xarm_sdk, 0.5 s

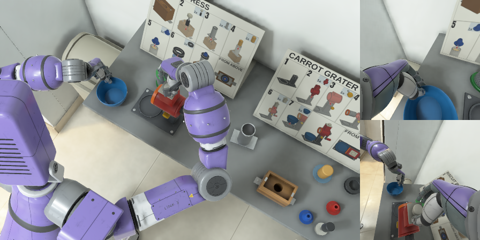R 495 -120 280, -16 5 -99, 56 83 -5, 44, tips 15 18 125, 24 75 125, 6 78 125, -10 40 65. L 489 148 48, 8 -46 -89, -67 -68 29, 0, tips 15 -37 124, 24 -51 125, 7 -52 126, -10 -41 66. Base. Camera 85 -427 1369, 29 19 -94, 52 -85 -1
right.set_servo_cartesian([494.9, -120.0, 279.7, -176.9, -9.2, 145.5])
right.set_gripper_position(392)
right.move_thumb(15.1, 17.6, 124.7)
right.move_index(24.1, 75.4, 125.4)
right.move_middle(6.3, 78.4, 125.3)
right.move_ring(-9.9, 40.5, 65.5)
left.set_servo_cartesian([489.1, 148.0, 48.5, 161.7, -21.1, -38.0])
left.set_gripper_position(0)
left.move_thumb(14.8, -37.1, 124.4)
left.move_index(23.7, -51.4, 125.1)
left.move_middle(6.5, -52.1, 125.7)
left.move_ring(-9.8, -40.5, 66.3)
base.move(0.0, 0.0, 0.0)

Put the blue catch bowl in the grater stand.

right.set_servo_cartesian([498.2, -120.6, 304.1, -176.9, -9.2, 145.6])
right.set_gripper_position(376)
right.move_thumb(14.9, 17.8, 124.7)
right.move_index(24.0, 75.4, 125.4)
right.move_middle(6.3, 75.1, 125.0)
right.move_ring(-9.9, 40.6, 65.0)
left.set_servo_cartesian([495.7, 135.9, 78.7, 160.9, -21.4, -39.9])
left.move_thumb(16.0, -52.5, 118.8)
left.move_index(22.2, -45.2, 122.6)
left.move_middle(5.0, -43.4, 121.0)
left.move_ring(-9.8, -40.6, 61.1)
